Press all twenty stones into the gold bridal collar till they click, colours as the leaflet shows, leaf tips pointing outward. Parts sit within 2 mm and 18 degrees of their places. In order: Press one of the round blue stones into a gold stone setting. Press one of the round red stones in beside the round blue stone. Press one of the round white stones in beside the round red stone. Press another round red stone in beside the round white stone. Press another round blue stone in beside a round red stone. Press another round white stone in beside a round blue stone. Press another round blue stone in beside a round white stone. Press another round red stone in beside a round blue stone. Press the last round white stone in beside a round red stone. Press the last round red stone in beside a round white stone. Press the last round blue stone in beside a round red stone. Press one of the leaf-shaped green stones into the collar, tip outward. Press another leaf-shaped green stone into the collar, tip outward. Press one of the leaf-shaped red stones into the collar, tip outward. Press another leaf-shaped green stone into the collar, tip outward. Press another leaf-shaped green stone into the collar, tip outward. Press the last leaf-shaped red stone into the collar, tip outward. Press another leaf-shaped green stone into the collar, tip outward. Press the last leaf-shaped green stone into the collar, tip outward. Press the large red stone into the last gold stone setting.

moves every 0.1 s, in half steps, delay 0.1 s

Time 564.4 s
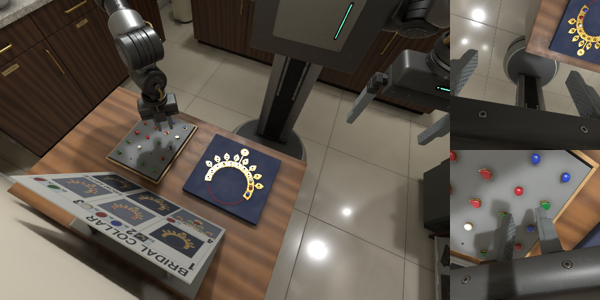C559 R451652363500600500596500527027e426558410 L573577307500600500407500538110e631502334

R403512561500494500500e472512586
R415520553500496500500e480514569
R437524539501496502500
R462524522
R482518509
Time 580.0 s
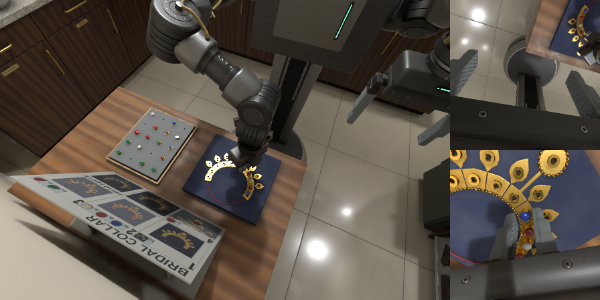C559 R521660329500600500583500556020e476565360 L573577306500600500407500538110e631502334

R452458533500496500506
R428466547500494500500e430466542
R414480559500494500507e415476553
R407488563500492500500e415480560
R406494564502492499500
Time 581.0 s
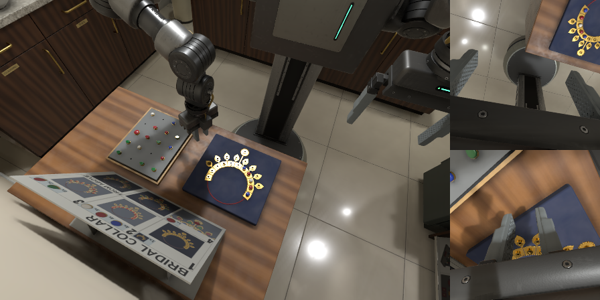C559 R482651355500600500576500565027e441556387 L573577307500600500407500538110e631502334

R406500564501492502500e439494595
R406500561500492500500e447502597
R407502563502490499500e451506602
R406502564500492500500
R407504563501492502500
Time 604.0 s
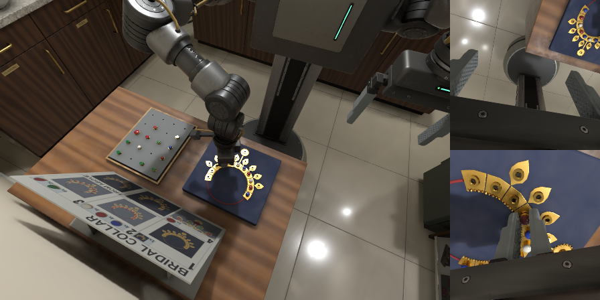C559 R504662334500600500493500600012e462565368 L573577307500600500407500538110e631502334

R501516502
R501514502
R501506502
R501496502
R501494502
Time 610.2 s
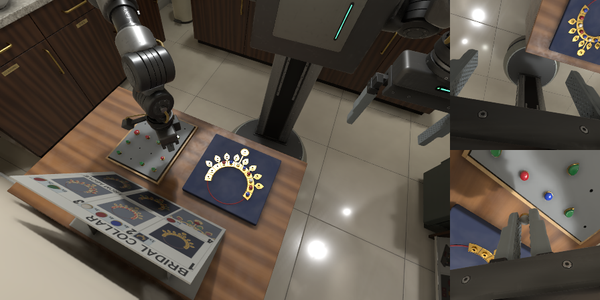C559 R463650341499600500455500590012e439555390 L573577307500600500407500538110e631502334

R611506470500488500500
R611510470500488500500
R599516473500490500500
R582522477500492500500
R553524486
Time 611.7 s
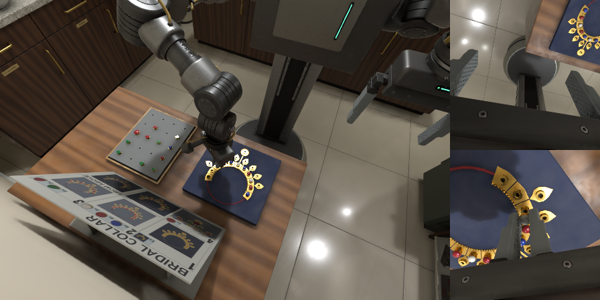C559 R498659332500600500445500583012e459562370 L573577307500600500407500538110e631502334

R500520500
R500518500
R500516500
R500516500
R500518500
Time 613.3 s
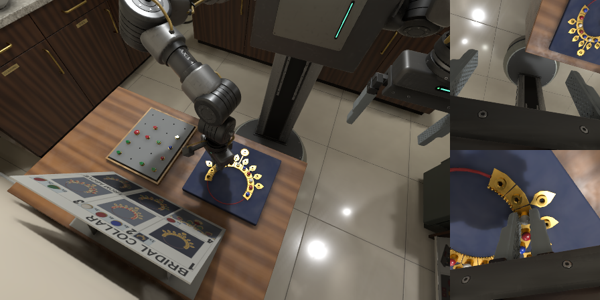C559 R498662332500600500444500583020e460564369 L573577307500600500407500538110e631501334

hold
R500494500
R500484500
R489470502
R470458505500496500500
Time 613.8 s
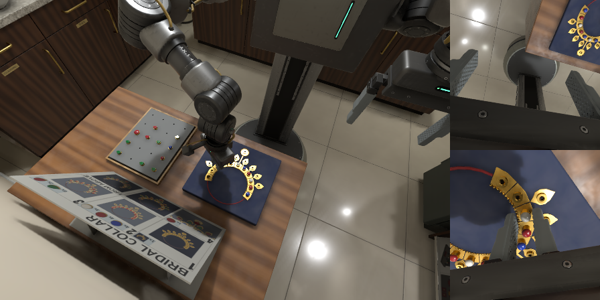C559 R498660332500600500444500583020e460563369 L573577306500600500407500538110e631501334

R444458509500492500506
R416468513500488500500
R396482518500484500507
R387492519500482500500
R389500518500480500500e452490551
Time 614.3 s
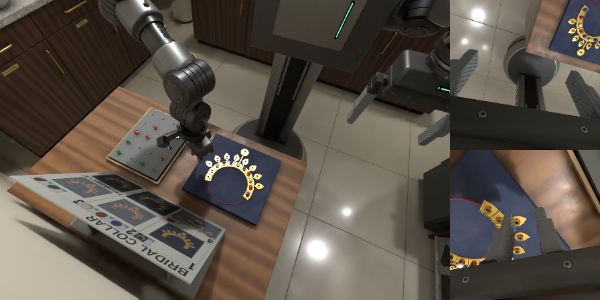C559 R480652335500600500436500577027e450557378 L573577307500600500407500538110e631501334

R390504517500482500500
R399508516500484500500
R411516516500486500500
R435524510500490500500
R461524506
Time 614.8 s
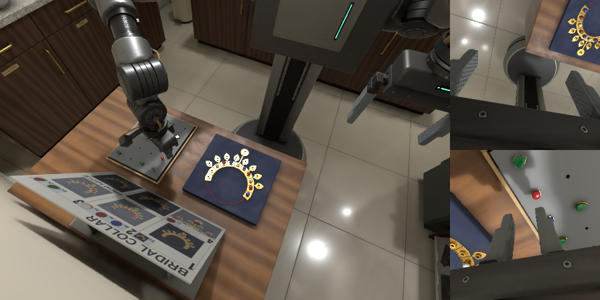C559 R455655339501600500426501567027e439556390 L573577307500600500407500538110e631502334

R485518502501498502500
hold
R500502500
hold
hold
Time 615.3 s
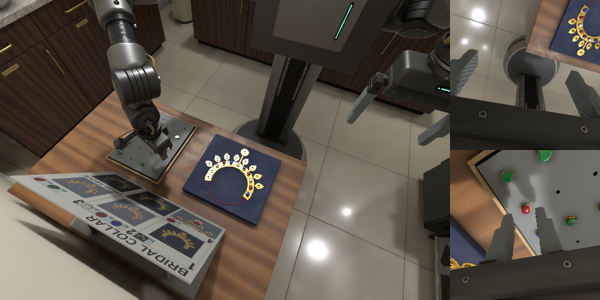C559 R452658339500600500425500566027e437559391 L574577307500600500407500538110e631502334

R500514500
R501526502
R501532502
R500528500
R500520500
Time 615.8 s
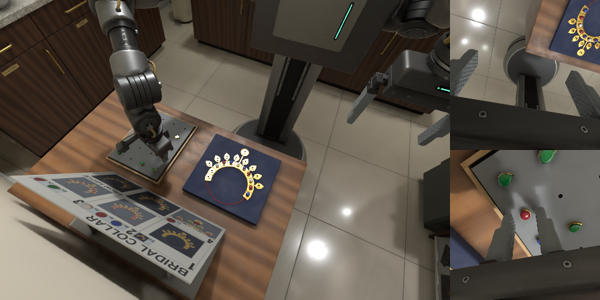C559 R452663339500600501425500566027e438562390 L573577307500600500407500538110e631502334

hold
R500504500
hold
R500500500500500500473
hold
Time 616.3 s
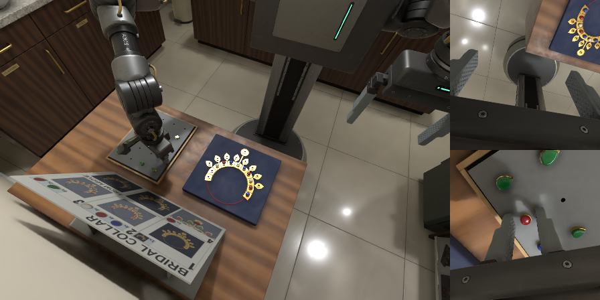C559 R452665339500600500425500566027e438564390 L573577307500600500407500538110e631502334

hold
hold
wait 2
R500494500
R501484502
R506468499
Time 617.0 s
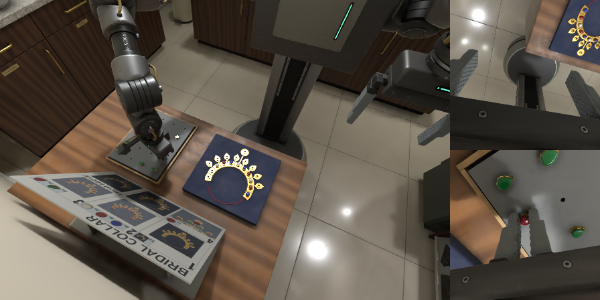C559 R451664339500600500425500566012e438563390 L573577307500600500407500538110e631502334

R517448497500498500500
R539440490500496500500e515456490
R570446480500494500500
R594464474500494500500
R607480468500494500500
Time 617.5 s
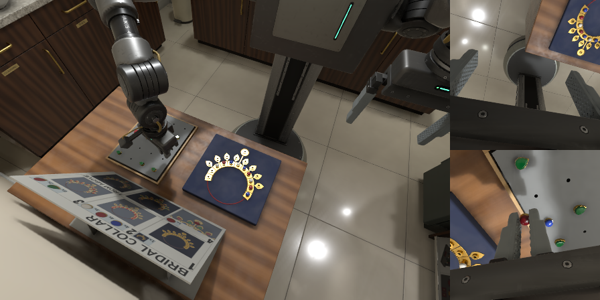C559 R458653337500600500424500564012e440555388 L573577307500600500407500538110e631502334

R606494469500494500500
R608502470500494500500
R601510472500494500500e562508445
R587518476e556510453
R565522483499496498500e543512466
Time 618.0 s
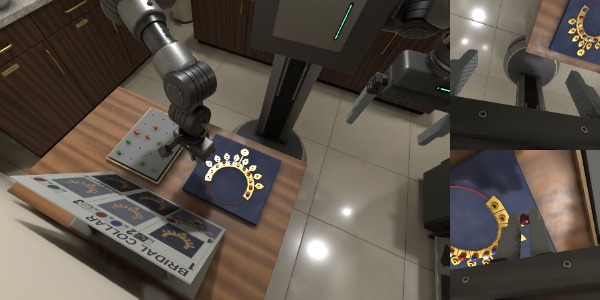C559 R485651330499600500420499560012e454555375 L573577307500600500407500538110e631502334

R539522490e525516480
R514516496
R504508500
R500502500
hold
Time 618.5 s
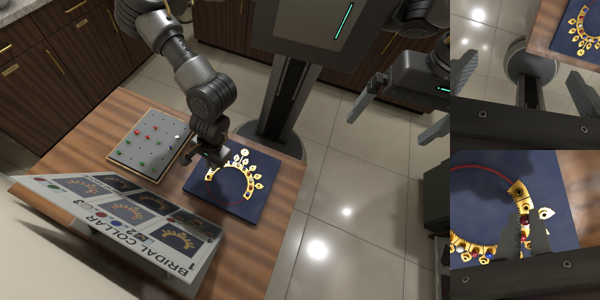C559 R494656327500600500419500559012e460558370 L573577307500600500407500538110e631502334

hold
R498512501
R498526501
R498530501
R500524500
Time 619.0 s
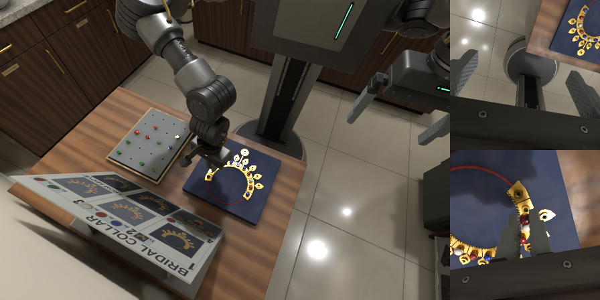C559 R494658327500600500419500559012e460560369 L573577307500600500407500538110e631502334

R500518500
R501516502
R501516502
R500516500
R500518500
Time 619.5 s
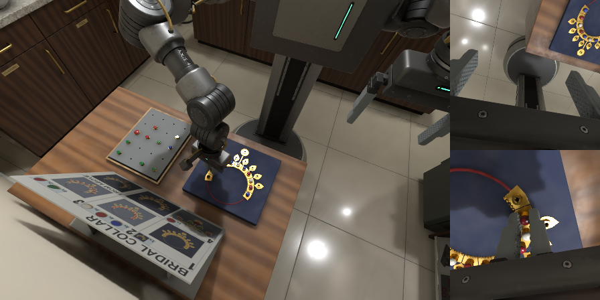C559 R494662327500600499419500559012e460563369 L573577307500600500407500538110e631502334

R500516500
R500506500
R500496500
R500494500
hold
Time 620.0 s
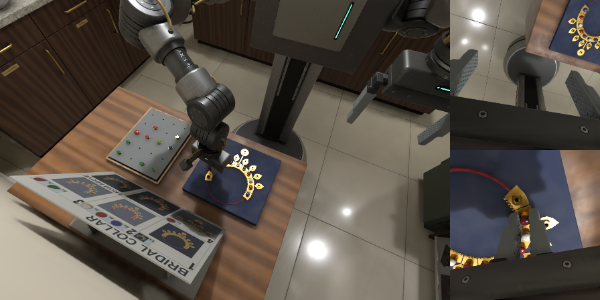C559 R494663327500600500419500559012e460563369 L573577307500600500407500538110e631502334

hold
hold
hold
R502494499500500500510
R502494499500500500508
hold
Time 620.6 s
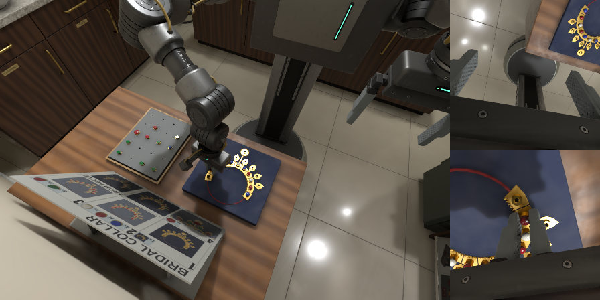C559 R494663327500600500419500559012e460563369 L573577306500600500407500538110e631502334

hold
R499496503
R498488501
R492474505500498500500
R480460513
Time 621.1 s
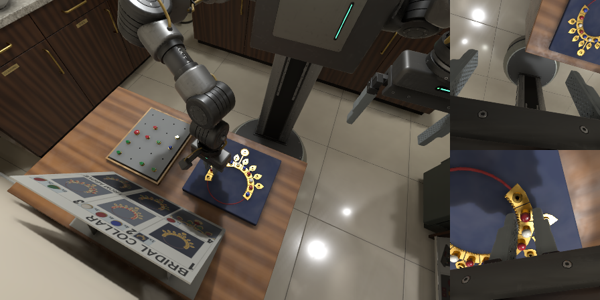C559 R494660327500600500419500559020e460562369 L573577306500600500407500538110e631502334

R459458526500494500506
R436468540500492500500
R416484550500488500507e437476558
R407492556500488500500
R407498556500488500500
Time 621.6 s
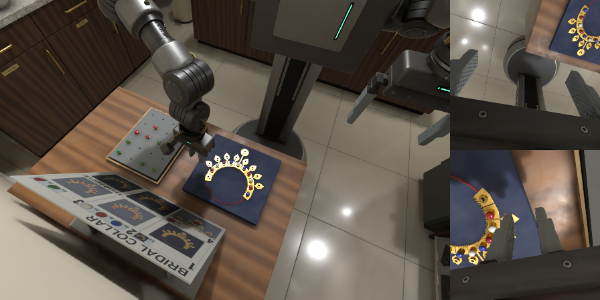C559 R480653336500600499415500553027e450555378 L573577307500600500407500538110e631502334

R409504555500488500500
R417510552503488501500
R431516544503492501500
R451520531500494500500
R471522518
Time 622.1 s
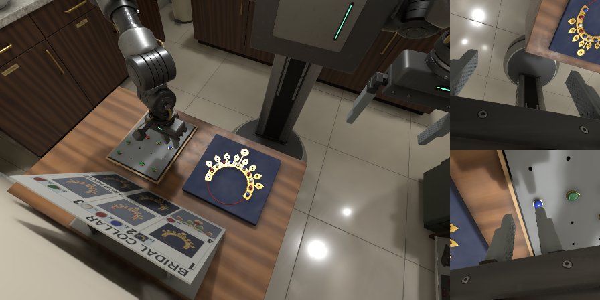C559 R459655348500600500411500546027e436555394 L573577307500600500407500538110e631502334

R488518507500498500500
R497510502
hold
hold
hold
R501512502
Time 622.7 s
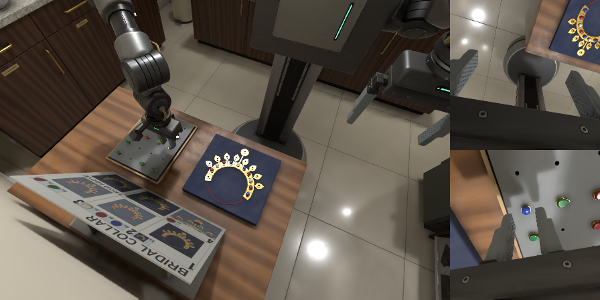C559 R457658350500600500410500544027e433558397 L573577307500600500407500538110e631502334

R501524502e503506493
R499530503e505512490
R500526500e501514494
R501520502
R502510499
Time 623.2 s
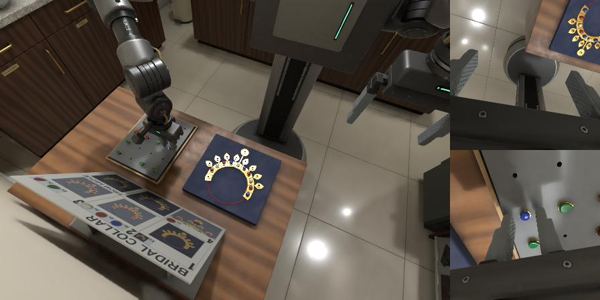C559 R457663350500600500410500545027e434560396 L573577307500600500407500538110e631502334

R500504500
hold
hold
R500500500500500500473
hold
hold
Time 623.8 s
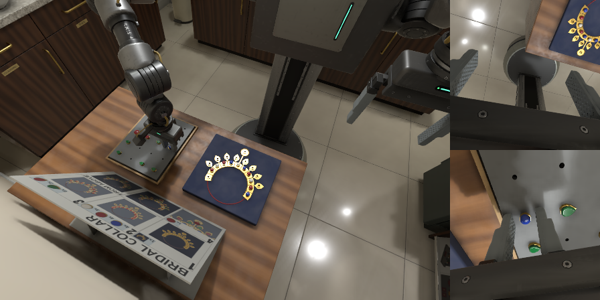C559 R457664350500600500410500545027e434561396 L573577307500600500407500538110e631502334

hold
R501498502
R501488502
R502476499
R509456492500498500500
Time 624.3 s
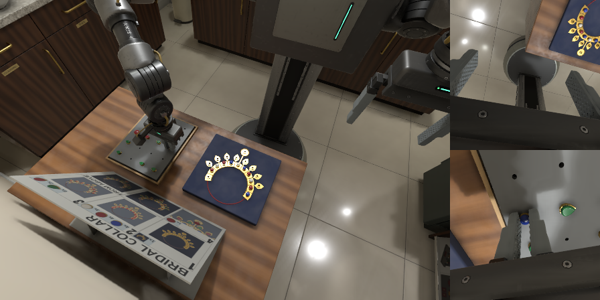C559 R457664350500600500410500544012e434561396 L573577307500600500407500538110e631502334

R520442483500496500500
R545444462501492502500
R567456446501490502500
R583474433500488500500
R586486427500486500500e571490425
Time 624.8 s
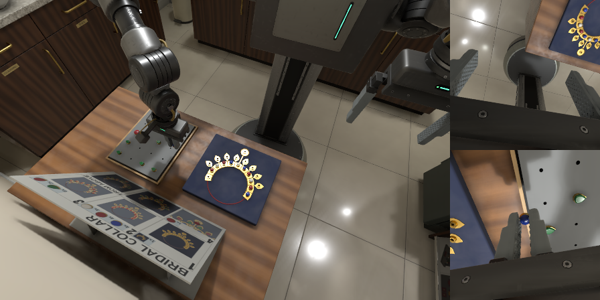C559 R465652344500600500408500540012e439554390 L573577307500600500407500538110e631502334

R587500429500486500500e577498423
R586504430500488500500e578502429
R576514440499490498500
R561520450499492498500
R540522466498494501500
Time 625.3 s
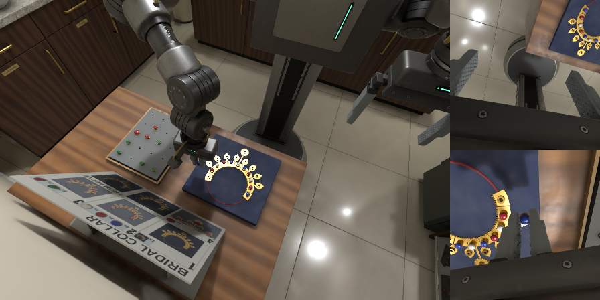C559 R486652326500600500405500530012e457554373 L574577307500600500407500538110e631502334

R520520483
R507514496
hold
R500500500
hold
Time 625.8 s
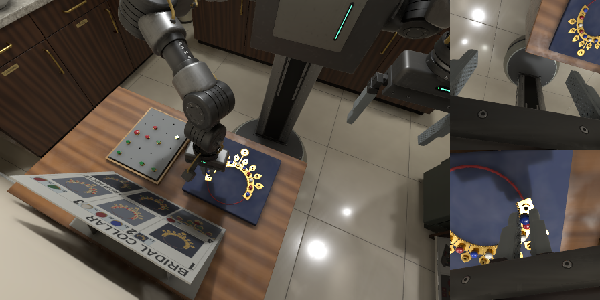C559 R491656322500600500404500528012e463557368 L573577307500600500407500538110e631502334

hold
R499512503
R499524503
R499528503
R500524500
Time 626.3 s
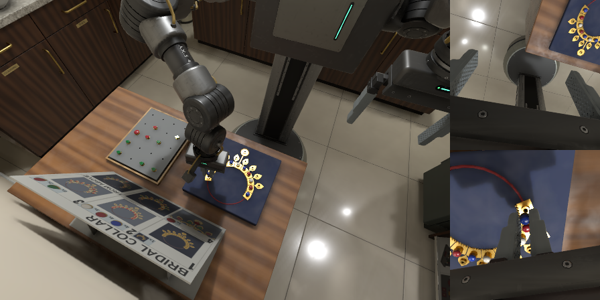C559 R491659322500600500404500528012e463559368 L573577307500600500407500538110e631502334

R500520500
R500518500
R500516500
R500518500
hold
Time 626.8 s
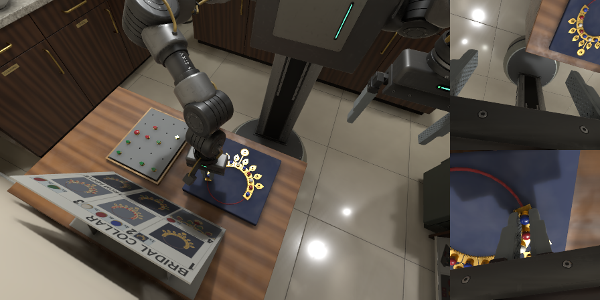C559 R491662322499600499404500528012e463562367 L574577307500600500407500538110e631502334

hold
R500506500
R501498502
R501496502
hold
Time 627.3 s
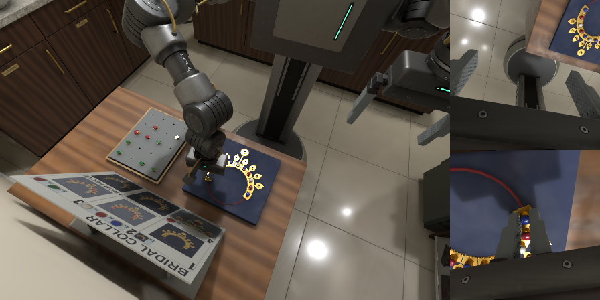C559 R491662322500600500404500528012e463562367 L573577306500600500407500538110e631502334

hold
R500496500500500500510
R500496500502500499508
hold
R501498502500500500500
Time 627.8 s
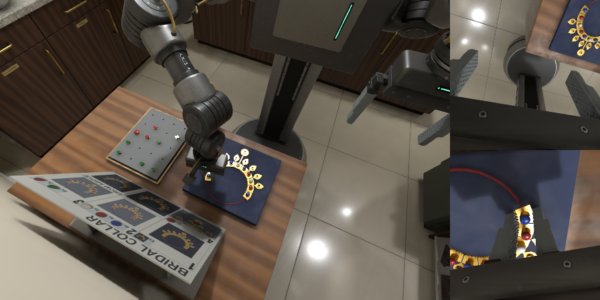C559 R491662322500600500404500528020e463562367 L573577307500600500407500538110e631502334

R501498502
R500490500
R497478499500496500500
R481464503500482500503
R459456507500466500505
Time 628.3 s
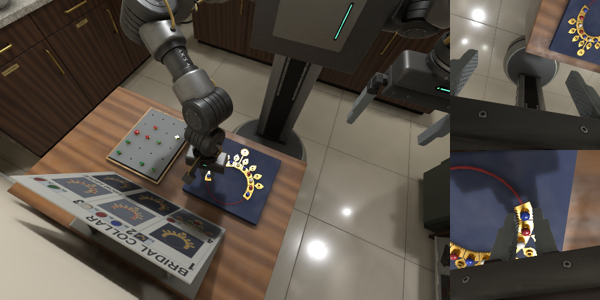C559 R491659322500600500403500526020e463560368 L573577307500600500407500538110e631502334

R435462510500448500500
R425478512500436500506
R418490512500428500500e461488532
R421494510500428500500e463502528
R425498509502428499500e465508527
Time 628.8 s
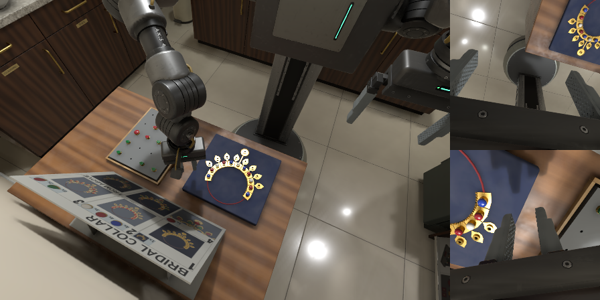C559 R474652324500600500403500476027e455553374 L573577307500600500407500538110e631502334

R425500512500426500500e467510526
R423504513500426500500e467516526
R420508512500428500500e469512526
R424514510500434500500e473520521
R432518508500444500500e481522514
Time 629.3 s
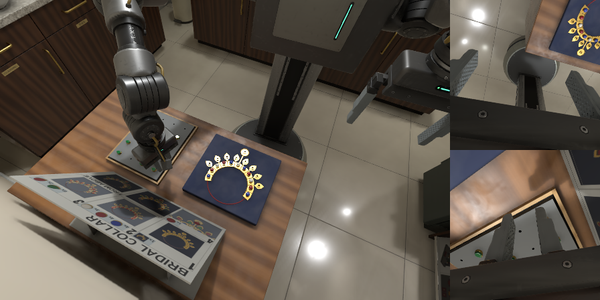C559 R455653327500600500435500424027e447556381 L573577307500600500407500538110e631502334

R452522506500462500500e486526509
R474520504500476500500e492520505
R492514503
R498506501
hold
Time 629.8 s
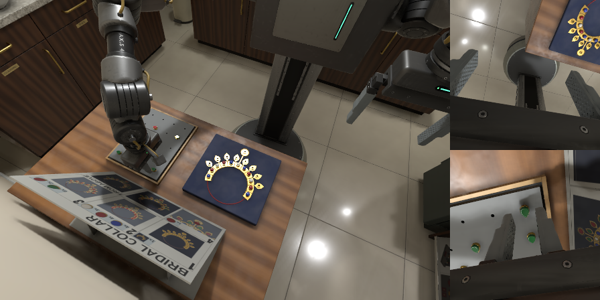C559 R446658328501600500456501410027e443561383 L573577307500600500407500538110e631502334

hold
R499512503
R499526503
R499532503
R501528502
R501518502
